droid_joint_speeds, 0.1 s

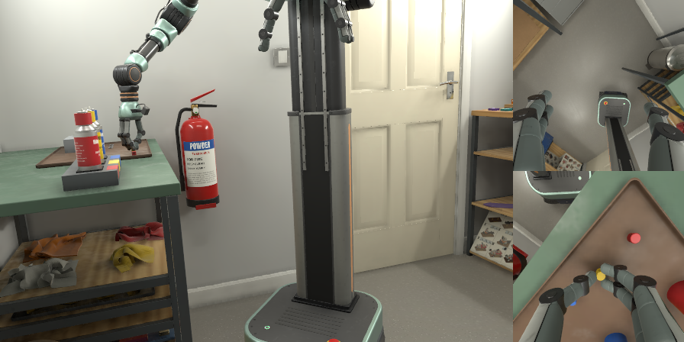R joints -35 55 87 56 -51 -2, 238 -545 891, 3 -1 -100, 100 0 3, 4, tips 0 -11 146, 12 11 147, -12 10 147. L joints 39 -1 76 0 -115 90, 596 232 1135, 0 0 -100, 0 -100 0, 126, tips 0 75 145, 12 -74 147, -12 -74 147. Torso joints 945. Base. Camera 1282 506 1058, -86 -48 -20, -47 88 -6

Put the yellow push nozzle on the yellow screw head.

[-0.08, 0.46, 0.45, 0.16, -0.24, 0.45, 1.00, 0.000, 0.000, 0.000, 0.000, 0.000, 0.000, 0.000, 0.000, 0.000, 0.01, 0.00, -0.02, 0.01, 0.01, 0.00, 0.00, 0.000, 0.000, 0.000, 0.000, 0.000, 0.000, 0.000, 0.000, 0.000, -0.001, 0.000, 0.000, 0.00]
